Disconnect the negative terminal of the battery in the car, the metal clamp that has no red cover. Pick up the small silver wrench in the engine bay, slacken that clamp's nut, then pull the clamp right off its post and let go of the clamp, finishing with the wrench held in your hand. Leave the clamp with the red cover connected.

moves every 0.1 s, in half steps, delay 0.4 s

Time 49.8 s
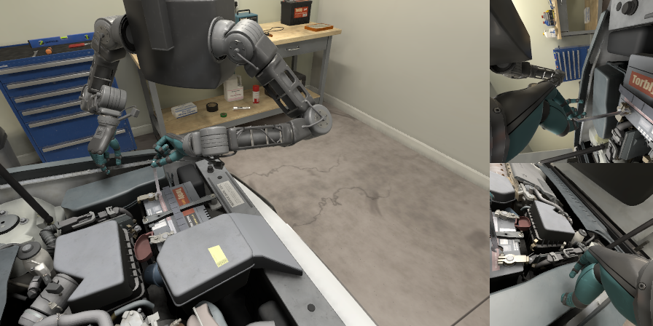C536 R386640436500600500461500408021t515522625i516572625m506543574r490540566e341620527 L431623418417548473535507406000t516459624i517447624m507455562r490457556e553612452

L496508500
L496510500
L496510499
L496510499
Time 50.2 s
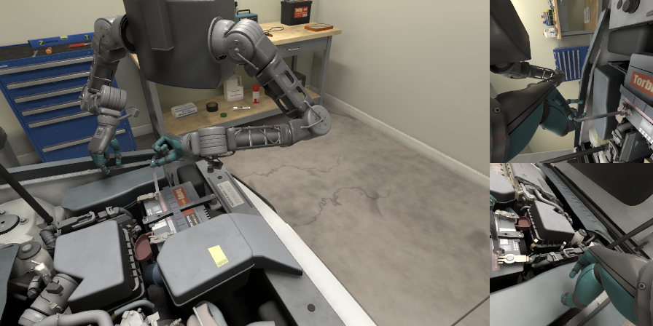C536 R386640436500600500461500408021t515522625i516572625m506543574r490540566e341620527 L430624419417548473535507406000t516459624i517447624m507455562r490457556e553613452

L496510499
L496510499
L496510499
L496508499
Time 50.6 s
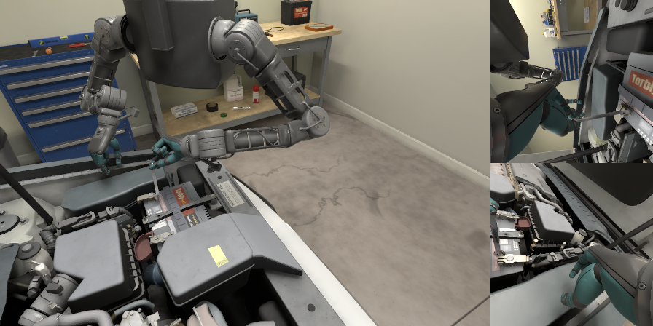C536 R386640436500600500461500408021t515522625i516572625m506543574r490540566e341620527 L429626419417548473535507406000t516459624i517447624m507455562r490457556e552613452

hold
Lt502494498i500503499
Li500504499
Lt502493498i500505499
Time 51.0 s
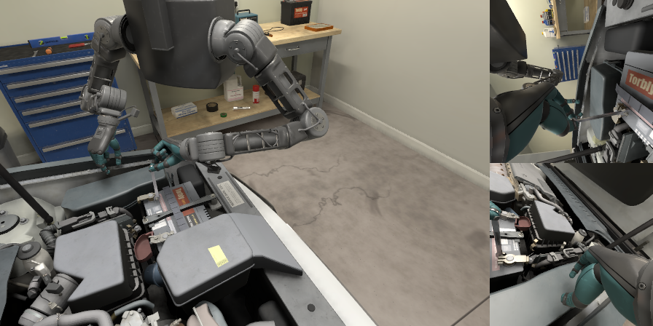C536 R386640436500600500461500408021t515522625i516572625m506543574r490540566e341620527 L428628419417548473535507406000t516459624i517447624m507455562r490457556e551614452

L498502499
L496502499497500501500
L493502497497500503500
L490502498498500506500
L490502498
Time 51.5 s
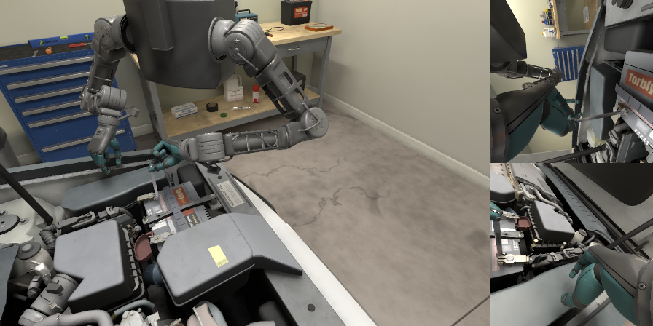C536 R386640436500600500461500408021t515522625i516572625m506543574r490540566e341620527 L428628419417548473535507406000t515459624i516446625m507455562r490457556e551614452

L490502498500498500500
L491500496
hold
hold
